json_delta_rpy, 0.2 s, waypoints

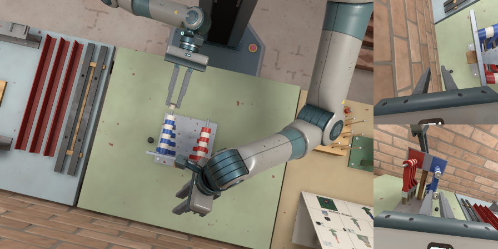R 435 -100 194, 97 -8 -22, -4 -99 16, 22. L 718 -15 277, 47 -32 -82, -87 -1 -49, 36. Base. Camera 594 -15 1166, -10 -3 -99, -22 98 -1

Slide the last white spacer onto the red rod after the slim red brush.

{"right": {"position": {"x": -15.3, "y": 57.0, "z": 25.5}, "rotation": {"roll": -10.9, "pitch": -10.4, "yaw": 6.0}, "grip": 0.00}, "left": {"position": {"x": 26.2, "y": 16.6, "z": -85.3}, "rotation": {"roll": -1.8, "pitch": 15.1, "yaw": 5.5}}, "base": {"forward": 0.1, "left": 0.0, "turn_left": 0.0}}
